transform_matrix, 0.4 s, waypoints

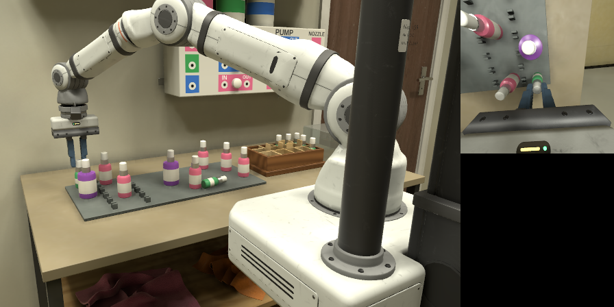R 692 353 81, 0 -1 -100, 1 100 -1, 17. Base. Camera -368 515 382, 83 -50 -26, -51 -86 2
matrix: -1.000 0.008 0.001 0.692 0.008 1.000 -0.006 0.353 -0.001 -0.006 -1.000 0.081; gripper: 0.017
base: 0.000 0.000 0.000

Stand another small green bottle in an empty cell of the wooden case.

matrix: -1.000 0.009 0.001 0.692 0.009 1.000 -0.006 0.350 -0.001 -0.006 -1.000 0.146; gripper: 0.000
